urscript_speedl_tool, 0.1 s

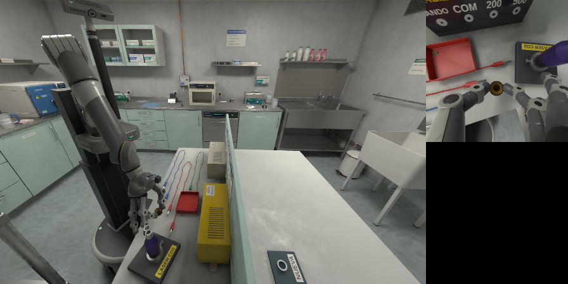R -232 553 440, 39 90 -20, -34 -7 -94, 24, tips 0 -26 175, 30 97 175, 0 21 178, -30 98 175. Base. Camera 1506, 0 46 89, 100 -1 0

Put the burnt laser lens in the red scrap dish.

speedl(in_tool([0.073, -0.200, 0.004, 0.24, 0.10, -0.58]), a=5)
rq_move(239)
set_thumb([0.000, 0.000, 0.000])
set_index([0.000, -0.019, 0.006])
set_middle([0.000, 0.000, 0.000])
set_ring([0.000, -0.014, -0.001])
set_base([0.000, 0.000, 0.00])
